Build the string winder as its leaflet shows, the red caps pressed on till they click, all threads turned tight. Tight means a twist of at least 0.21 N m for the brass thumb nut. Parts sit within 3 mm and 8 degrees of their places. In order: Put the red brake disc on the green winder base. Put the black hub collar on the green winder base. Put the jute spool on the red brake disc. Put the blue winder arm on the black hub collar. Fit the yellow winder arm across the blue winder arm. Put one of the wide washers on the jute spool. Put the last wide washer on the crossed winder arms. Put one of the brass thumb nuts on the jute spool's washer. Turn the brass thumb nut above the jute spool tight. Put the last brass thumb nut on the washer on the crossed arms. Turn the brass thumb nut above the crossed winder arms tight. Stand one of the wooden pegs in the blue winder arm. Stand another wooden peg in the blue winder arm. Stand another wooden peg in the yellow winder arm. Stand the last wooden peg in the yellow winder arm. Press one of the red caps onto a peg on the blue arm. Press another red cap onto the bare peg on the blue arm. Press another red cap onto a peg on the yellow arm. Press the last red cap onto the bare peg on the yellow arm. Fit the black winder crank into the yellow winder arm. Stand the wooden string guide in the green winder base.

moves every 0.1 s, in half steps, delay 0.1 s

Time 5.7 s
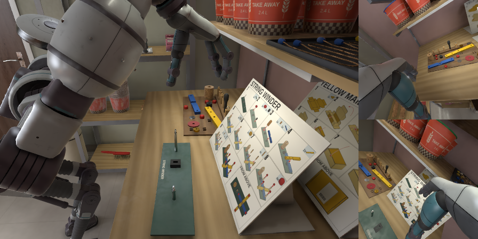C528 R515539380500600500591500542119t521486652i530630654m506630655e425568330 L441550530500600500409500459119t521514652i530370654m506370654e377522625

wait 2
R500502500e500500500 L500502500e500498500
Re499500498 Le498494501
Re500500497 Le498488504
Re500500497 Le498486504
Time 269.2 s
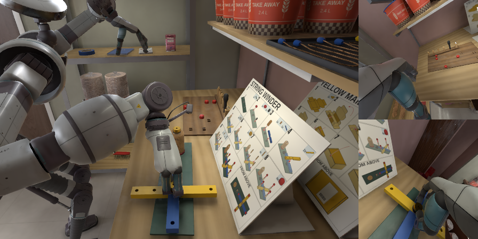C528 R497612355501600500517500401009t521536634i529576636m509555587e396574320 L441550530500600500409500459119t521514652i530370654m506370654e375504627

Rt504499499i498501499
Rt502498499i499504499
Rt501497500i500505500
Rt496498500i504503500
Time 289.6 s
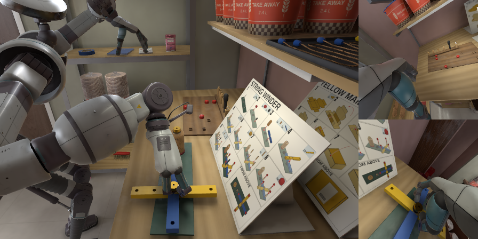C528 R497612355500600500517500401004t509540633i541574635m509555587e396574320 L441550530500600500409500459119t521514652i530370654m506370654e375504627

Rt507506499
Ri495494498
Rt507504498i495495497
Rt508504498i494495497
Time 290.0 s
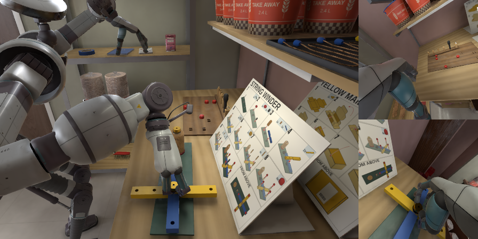C528 R497612355501600500517500401003t512541634i538573636m509555587e396574320 L441550530500600500409500459119t521514652i530370654m506370654e375504627

Rt509503498i494495496
Rt510504498i494495497
Rt510504498i494495497
Rt510505497i494495497
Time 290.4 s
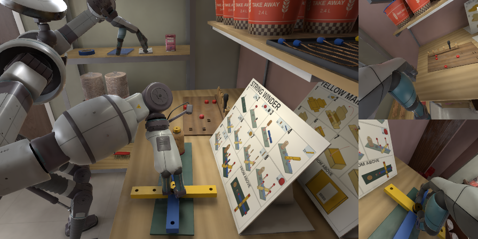C528 R497612355501600500517500401008t518537634i532576636m509555587e395574320 L441550530500600500409500459119t521514652i530370654m506370654e375504627

Rt509506497
Rt505499499i497500499
Rt503498499i499503499
Rt502497499i500504499
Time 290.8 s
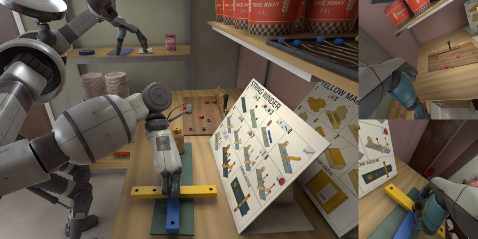C528 R497612355501600500517500401011t524535634i527579636m509555587e395574320 L441550530500600500409500459119t521514652i530370654m506370654e375504627

Rt499498500i502503500
Rt493500500i507500500
Rt487502500i512497500
Rt486504500i513494500
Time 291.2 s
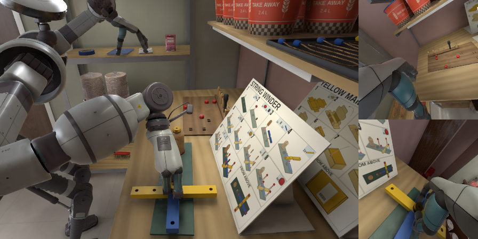C528 R497612355500600500517500401013t518534633i534580636m509555587e396574320 L441550530500600500409500459119t521514652i530370654m506370654e375504627

Rt491505500i508494500
Rt498507500i501493499
Rt504509499i496492498
Rt506509498i495491497
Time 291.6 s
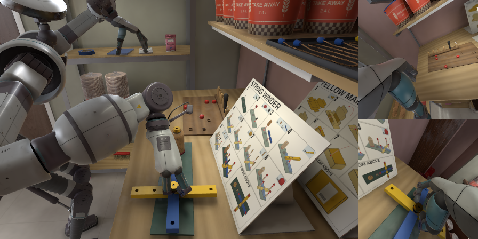C528 R497612355500600500517500401003t510541633i540573635m509555587e396574320 L441550530500600500409500459119t521514652i530370654m506370654e375504627

Rt506505499i495493498
Rt506504499i495494498
Rt507504498i494495497
Rt509503498i494495497
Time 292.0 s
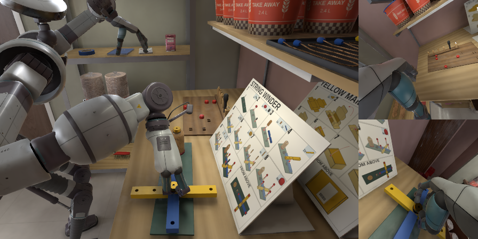C528 R497612355501600500517500401003t512540634i538573636m509555587e396574320 L441550530500600500409500459119t521514652i530370654m506370654e375504627

Rt510503498i494495497
Rt511504498i494495497
Rt510505497i494495496
Rt510506497i495494496
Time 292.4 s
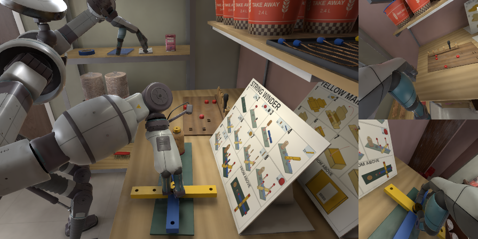C528 R497612355500600500517500401008t518537634i531576636m509555587e395574320 L441550530500600500409500459119t521514652i530370654m506370654e375504627

Ri497494497
Rt505499500i498502500
Rt504497500i500505500
Rt503497500
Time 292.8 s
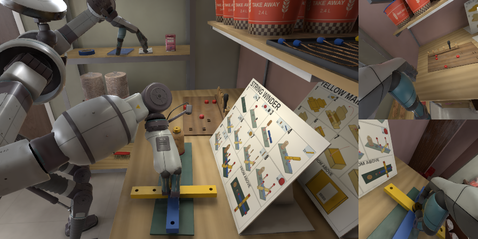C528 R496612355501600500517500402011t522535634i527578636m509555587e395575320 L441550530500600500409500459119t521514652i530370654m506370654e375504627

Rt497498500i505502500
Rt490501500i510499500
Rt485503500i513495500
Rt488505500i510494500
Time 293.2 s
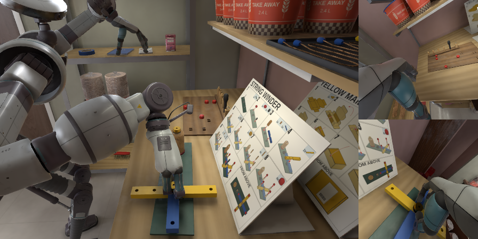C528 R497612355500600500517500401012t515534634i536579636m509555587e396574320 L441550530500600500409500459119t521514652i530370654m506370654e375504627

Rt495506499i504493499
Rt502508498i498492498
Rt506509498i495491497
Rt506506499
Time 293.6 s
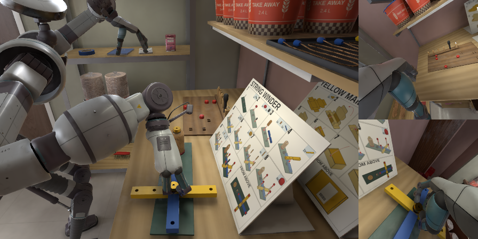C528 R497612355500600500517500401002t511541633i540572635m509555587e396574320 L441550530500600500409500459119t521514652i530370654m506370654e375504627

Rt506504499i496495498
Rt507504499i495495498
Rt508503498i494496497
Rt509503498i493496497
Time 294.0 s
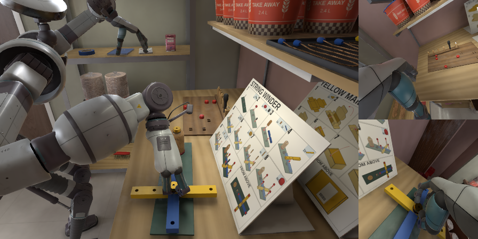C528 R497612355501600500517500401003t513540633i537573636m509555587e396574320 L441550530500600500409500459119t521514652i530370654m506370654e375504627

Rt510503498i493496497
Rt511504498i494495497
Rt511505498i495494497
Ri496494497
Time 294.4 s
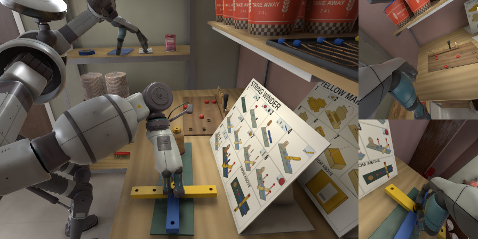C528 R497612355500600500517500402008t519537633i530577637m509555587e396574320 L441550530500600500409500459119t521514652i530370654m506370654e375504627

Rt506505498
Rt504502499i499498498
Rt504498500i500503499
Rt504496500i500505499
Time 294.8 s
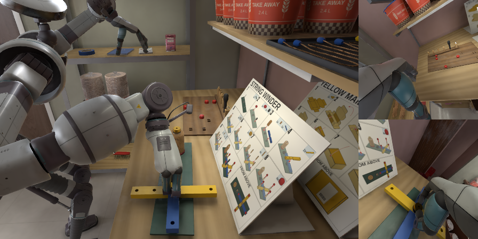C528 R497612355500600500518500402010t522536633i527578636m509555587e396574320 L441550530500600500409500459119t521514652i530370654m506370654e375504627

hold
hold
hold
hold
Rm500500501
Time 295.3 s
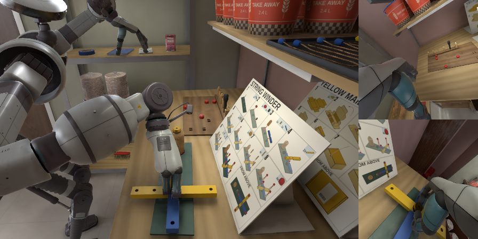C528 R497612355500600500517500401015t525533633i527582635m509555588e396574320 L441550530500600500409500459119t521514652i530370654m506370654e375504627

Rt499500500i499502500m500499504
Rm500499505
Ri499502500
Rt500496500i499504500m500500502
Ri499504500
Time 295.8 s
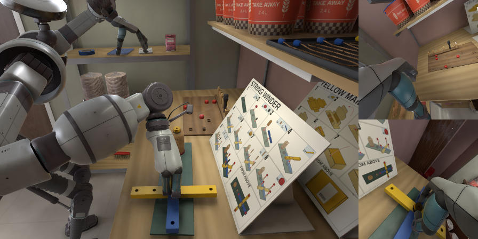C528 R497612355500600500517500401017t524532633i525584635m509554592e396574320 L441550530500600500409500459119t521514652i530370654m506370654e375504627

hold
hold
R500494500
R500486500
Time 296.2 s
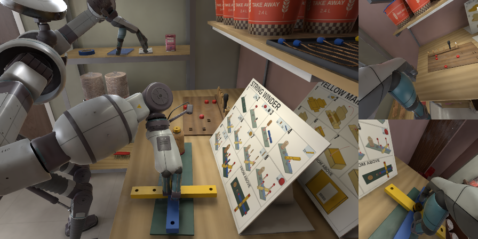C528 R497612355500600500517500401021t524529633i525588635m509554593e396574320 L441550530500600500409500459119t521514652i530370654m506370654e375504627

R500474500e502476496
R500466500e504464495
R500468500e504464495
R500478500e503476498
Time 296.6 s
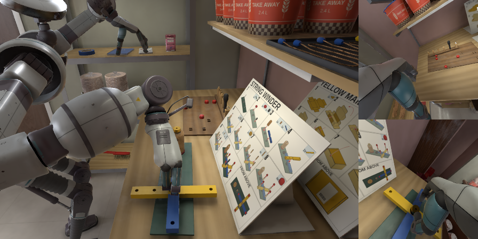C528 R497606355501600500517500401021t524529633i525588635m509554593e396569320 L441550530500600500409500459119t521514652i530370654m506370654e375504627

R500488500e502486499
hold
hold
hold
hold
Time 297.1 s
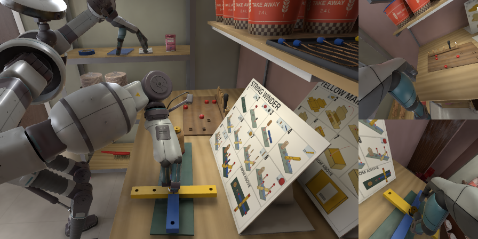C528 R497604355500600500517500401021t524529633i525588635m509554593e396567319 L441550530500600500409500459119t521514652i530370654m506370654e375504627

Rt500498504i500504505m500500504
Rt500488514i501516515m499504523
Rt500474520i501531519m498527549
Rt498463514i507535512m500557555
Rt498469505i507524503m501562538
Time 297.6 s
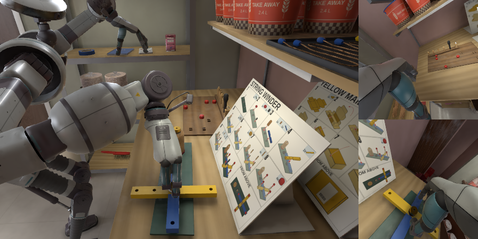C528 R497604355500600500517500401073t524504653i526619655m506577641e396567319 L441550530500600500409500459119t521514652i530370654m506370654e375504627

Rt498482499i507510499m503551514
Ri504503499m502528501
hold
Rt499499500
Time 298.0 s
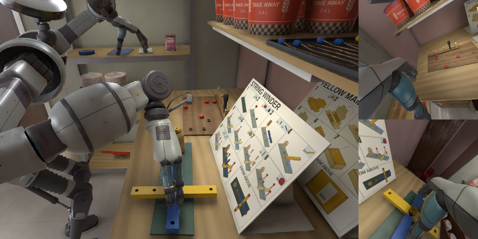C528 R497604355500600500517500401119t522487652i534629654m509629654e396567319 L441550530500600500409500459119t521514652i530370654m506370654e375504627

Ri500501500
hold
Rt500502500i500495501m500498500
R502500499500496500500t500505501i500490501m500494500
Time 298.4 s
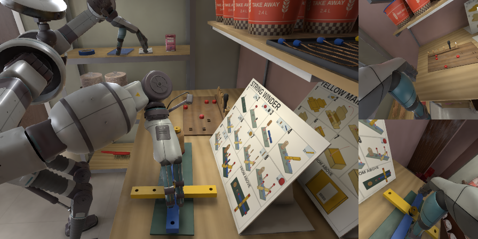C528 R497604355500600500517500401119t521486652i534629654m509630654e396567319 L441550530500600500409500459119t521514652i530370654m506370654e375504627

R502498499500490500500t500508502i500489501m500491501
R500498500500480500500t500511501i500490500m500489500
R500498500500472500500t500511501i500490500m500489500
R500498500500462500500t500509500i500489500m500489500
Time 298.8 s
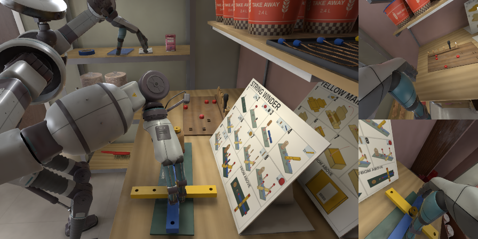C528 R497604355500600500530500405099t521497654i534615655m509618654e393569319 L441550530500600500409500459119t521514652i530370654m506370654e375504627

R500496500500452500500i500489500m500489500
R500496500502444499500t500502498i500489500m500489500e440522493
R502496499502440499500t500505499i500489500m500489500
R500496497502440499500t500508500i500489500m500489500
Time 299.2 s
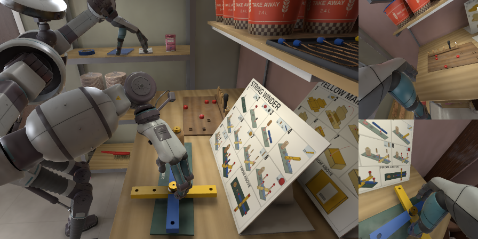C528 R497603355499600500564500423078t522504653i534601655m509604654e382573318 L441550530500600500409500459119t521514652i530370654m506370654e375504628

R500496500500440497500t500510500i500489500m500489500
R500496500500440497500t500511500i500489500m500489500e448524502
R500498500502442499500t500512500i500494500m500489500
R500498500502446499500t500511500i500495500m500495500
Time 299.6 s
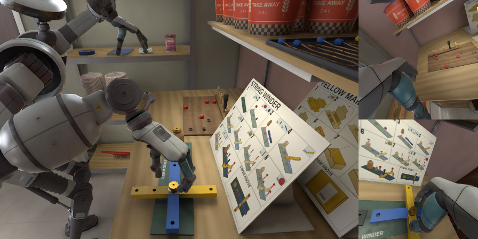C528 R497603355499600500591500458052t522516653i534588655m509591655e372578318 L441550530500600500409500459119t521514652i530370654m506370654e375504628

R501498502502454499500t500511500i500497500m500495500
R503500500502464499500t500511500e483504501
R502500499502472499500t500501500i500497500
R500500500502480499500t500499500i500499500
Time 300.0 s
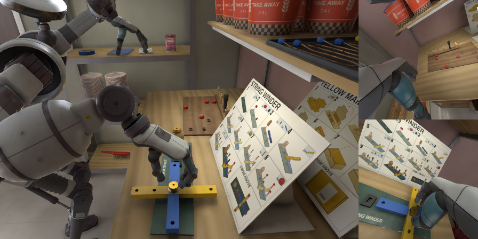C528 R498603355500600500599500485037t522528653i534585655m509586655e368579318 L441550530500600500409500459119t521514652i530370654m506370654e375504627

R500500503502488499500t500501500
R500500500500494500500t500502500m500499500
Rt500507499i500498499m500497499
R500500500t500503500i500501500m500499500
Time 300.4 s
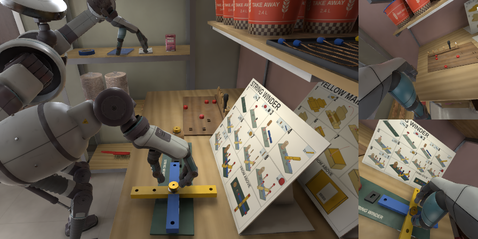C528 R498602355500600500600500491035t522528653i534584655m509585654e367580318 L441550530500600500409500459119t521514652i530370654m506370654e375504627

Rm500501500
hold
Rm500501500
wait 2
R500508503t500501500
R501516504
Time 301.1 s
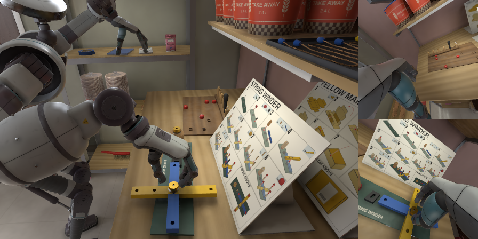C528 R498603355500600500600500491034t522530653i534585655m509585654e367580318 L441550530500600500409500459119t521514652i530370654m506370654e375504627

R501524504
R500526503
R498522501
R500514500
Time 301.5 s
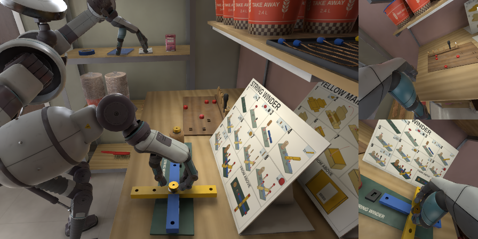C528 R498608356500600500600500491034t522531653i534585655m509585654e366581318 L441550530500600500409500459119t521514652i530370654m506370654e375504627

R500506500
hold
hold
hold
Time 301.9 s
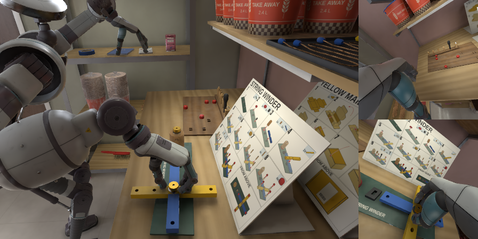C528 R498609356500600500600500491034t522531653i534585655m509585654e366581318 L441550530500600500409500459119t521514652i530370654m506370654e375504627

Rt500504500i500496500m500497500
Rt500505500i500494500m500495500
Rt500505500
Rt500504500i500494500m500495500
Rt500504500i500494500m500495500
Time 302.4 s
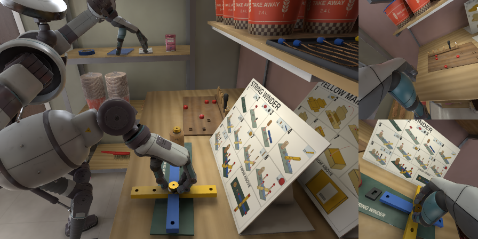C528 R498609356500600500600500491023t522536653i534579655m509581655e366581318 L441550530500600500409500459119t521514652i530370654m506370654e375504627

Rt499504500i500494500m500499500
Rt499500500i500498500m500499500
Rt501510497i499494498m499495498
Rt502520494i498490496m499489496
Rt503527490i497485494m499486494
Rt502520494i498489496m500490496
Rt501518494
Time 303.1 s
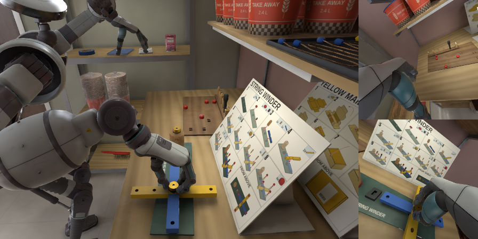C528 R498609356500600500600500491017t522540653i534576655m509578654e366581318 L441550530500600500409500459119t521514652i530370654m506370654e375504627

Rt501518494
Rt502521493i498488496m499489496
Rt502524492i498487496m499488495
R500498500500506500500t502525491m499487495
R500498500500518500500i497486495
R500500500500526500500
R500500500500528500500
